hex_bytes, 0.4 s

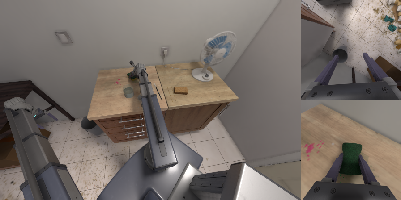R -176 631 805, -43 73 53, 78 0 63, 47. L -742 694 338, 0 100 0, -65 0 -76, 80. Camera 1524, 0 78 63, 100 0 0

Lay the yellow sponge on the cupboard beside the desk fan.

8057A68038008008006E08007FF800800800800000
